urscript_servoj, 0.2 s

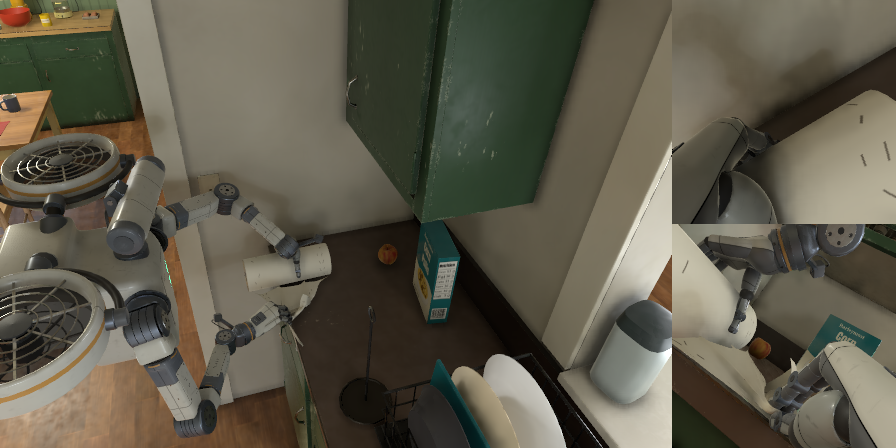R joints 12 25 -70 106 -67 -46 92, 406 59 931, 67 33 -67, 62 24 75, 0, tips 13 42 124, 22 53 127, 6 52 129, -13 49 122, -27 49 109. L joints 83 36 -103 90 53 -105 150, 493 253 977, 17 11 -98, 0 -99 -12, 94, tips 9 16 121, 20 -93 128, 3 -92 126, -12 -93 122, -28 -100 105. Torso joints 663. Camera 249 -1013 2107, 23 76 -60, 96 -29 1
servoj([0.2134, 0.4308, -1.2286, 1.8448, -1.1700, -0.7965, 1.6099]) # right
rq_move(255) # right
set_thumb([0.013, 0.042, 0.124]) # right
set_index([0.022, 0.053, 0.127]) # right
set_middle([0.006, 0.052, 0.129]) # right
set_ring([-0.013, 0.049, 0.122]) # right
set_little([-0.027, 0.049, 0.109]) # right
servoj([1.4527, 0.6199, -1.8029, 1.5720, 0.9311, -1.8346, 2.6125]) # left
rq_move(6) # left
set_thumb([0.009, 0.016, 0.121]) # left
set_index([0.020, -0.093, 0.128]) # left
set_middle([0.003, -0.092, 0.126]) # left
set_ring([-0.012, -0.093, 0.122]) # left
set_little([-0.028, -0.100, 0.105]) # left
set_torso([0.663])

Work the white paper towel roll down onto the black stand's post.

servoj([0.2041, 0.3957, -1.2557, 1.8512, -1.1700, -0.7894, 1.5856]) # right
rq_move(254) # right
set_thumb([0.019, 0.075, 0.107]) # right
set_index([0.019, 0.030, 0.116]) # right
set_middle([0.005, 0.037, 0.120]) # right
set_ring([-0.012, 0.048, 0.122]) # right
servoj([1.4525, 0.6430, -1.8150, 1.5662, 0.9101, -1.8338, 2.6069]) # left
rq_move(47) # left
set_thumb([0.016, -0.020, 0.126]) # left
set_index([0.020, -0.084, 0.129]) # left
set_middle([0.004, -0.085, 0.125]) # left
set_ring([-0.012, -0.091, 0.122]) # left
